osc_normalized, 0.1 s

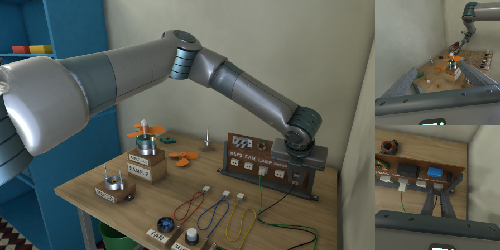R 519 -767 73, 49 -23 -84, -42 -91 0, 17. L 619 52 310, 25 -95 -20, -97 -25 -3, 128. Base. Camera -121 -515 463, 94 13 -33, 13 -99 -1

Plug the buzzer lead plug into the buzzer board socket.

[0.000, 0.000, 0.000, 0.000, 0.004, -0.003, 0.44, 0.000, 0.000, 0.000, 0.000, 0.000, 0.000, -1.00, -0.001, 0.001, -0.001]
